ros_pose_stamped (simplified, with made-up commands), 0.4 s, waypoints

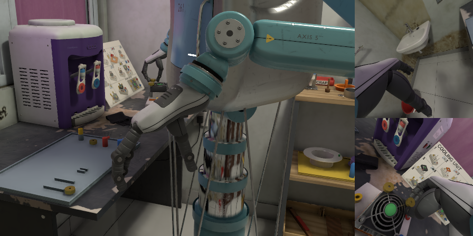R -49 -681 841, -1 1 -100, 83 -55 -1, 25, tips 15 27 124, 24 66 125, 6 66 125. L 350 340 921, 0 0 -100, -100 0 0, 96, tips 15 12 123, 21 -106 124, 4 -106 125. Base. Camera 533 788 1163, -41 -86 -31, -90 43 2
right_pose: {position: {x: -0.0486, y: -0.6810, z: 0.8411}, orientation: {x: -0.881, y: -0.472, z: 0.003, w: 0.005}}
right_gripper: {position: 0.0247}
right_thumb: {thumb_x: 0.0148, thumb_y: 0.0266, thumb_z: 0.1241}
right_index: {index_x: 0.0238, index_y: 0.0662, index_z: 0.1250}
right_middle: {middle_x: 0.0056, middle_y: 0.0665, middle_z: 0.1245}
left_pose: {position: {x: 0.3501, y: 0.3402, z: 0.9209}, orientation: {x: 0.707, y: -0.707, z: 0.000, w: 0.000}}
left_gripper: {position: 0.0960}
left_thumb: {thumb_x: 0.0152, thumb_y: 0.0120, thumb_z: 0.1231}
left_index: {index_x: 0.0212, index_y: -0.1056, index_z: 0.1242}
left_middle: {middle_x: 0.0041, middle_y: -0.1062, middle_z: 0.1253}
base: {forward: 0.0000, left: 0.0000, turn_left: 0.000}

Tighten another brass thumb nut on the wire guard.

right_pose: {position: {x: -0.0482, y: -0.6828, z: 0.8431}, orientation: {x: -0.696, y: -0.718, z: 0.001, w: 0.001}}
right_gripper: {position: 0.0249}
right_thumb: {thumb_x: 0.0147, thumb_y: 0.0269, thumb_z: 0.1241}
right_index: {index_x: 0.0238, index_y: 0.0666, index_z: 0.1250}
right_middle: {middle_x: 0.0066, middle_y: 0.0675, middle_z: 0.1245}
left_pose: {position: {x: 0.3503, y: 0.3400, z: 0.9213}, orientation: {x: 0.707, y: -0.707, z: 0.000, w: 0.000}}
base: {forward: -0.0001, left: 0.0001, turn_left: 0.000}
